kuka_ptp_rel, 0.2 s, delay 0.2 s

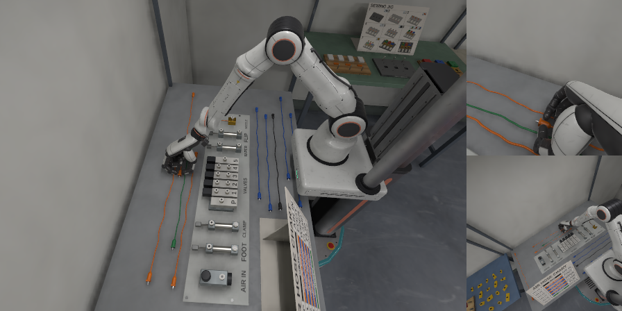R joints 7 43 110 101 32 -113, 670 73 -1, -3 42 -91, 100 6 0, 4, tips 26 50 153, 25 87 156, 9 63 101, -14 57 91, -31 56 81. Torso joints 558. Base. Camera 460 617 903, -2 -60 -80, -100 -5 6

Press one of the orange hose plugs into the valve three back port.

GRIP(11.4)
SET_thumb({thumb_x -0.7, thumb_y -2.0, thumb_z 0.9})
SET_middle({middle_x 0.0, middle_y -0.8, middle_z 1.2})
SET_little({little_x 0.7, little_y -0.1, little_z 1.0})
